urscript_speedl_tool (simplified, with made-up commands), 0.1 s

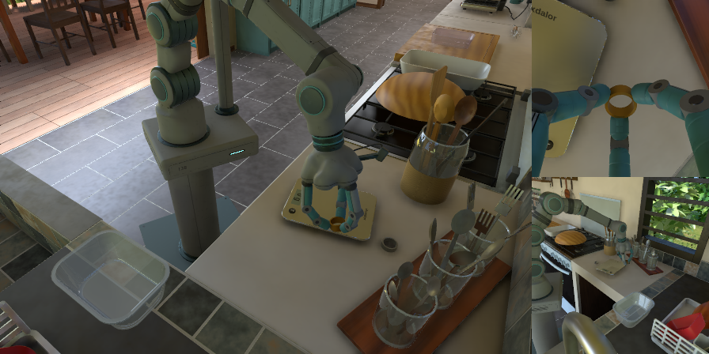R 160 552 514, 19 96 -20, -46 -9 -88, 27, tips 0 -23 178, 20 12 178, -21 11 179. Camera 640, 1 64 77, 100 -1 0

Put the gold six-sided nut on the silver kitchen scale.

speedl(in_tool([-0.032, -0.201, -0.031, 0.16, -0.10, -0.18]), a=5)
rq_move(238)
set_thumb([0.000, 0.000, 0.000])
set_index([0.000, 0.000, 0.000])
set_middle([0.000, 0.000, 0.000])
